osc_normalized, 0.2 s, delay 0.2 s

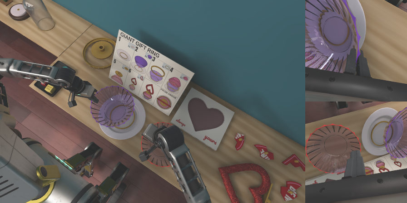R 357 -191 1032, -1 26 -97, -2 97 26, 0. L 373 152 907, 10 -36 -93, -26 89 -38, 4. Base. Camera 242 -219 1741, 33 15 -93, 56 -83 6

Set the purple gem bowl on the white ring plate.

[0.000, 0.000, 0.000, 0.000, 0.000, 0.000, 1.00, 0.008, -0.046, -0.015, 0.001, -0.007, -0.027, 1.00, 0.000, 0.000, 0.000]
